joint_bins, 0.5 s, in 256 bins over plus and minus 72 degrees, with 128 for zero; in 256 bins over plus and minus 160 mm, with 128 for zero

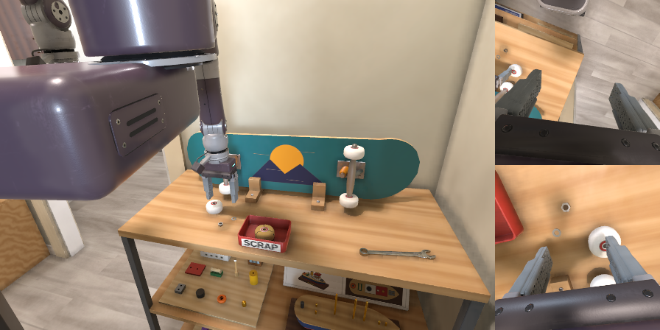R joints -9 80 24 61 -1 16 22, 463 -129 73, -1 -1 -100, 21 98 -1, 74. L joints -8 13 33 121 0 13 9, 328 150 351, 0 0 -100, 0 100 0, 94. Torso joints 928. Base. Camera -231 -328 495, 90 15 -41, 13 -99 -6

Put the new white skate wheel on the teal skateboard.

122 136 120 117 128 139 134 202 128 128 128 128 128 128 128 255 128 128 128 128
